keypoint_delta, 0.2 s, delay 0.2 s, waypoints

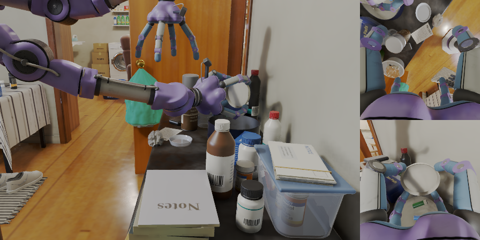R 199 212 1004, 80 4 60, 40 70 -59, 103, tips 0 -60 179, 61 0 179, 0 62 179, -61 0 178. L -48 88 1079, 0 100 0, -22 0 -98, 195, tips 0 110 179, 110 0 179, 0 -110 179, -110 0 179. Camera 389, 0 30 95, 100 -1 0

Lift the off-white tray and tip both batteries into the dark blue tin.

R497509497500489488498469514t500510498i486500498m500485497r513500498 L500500500
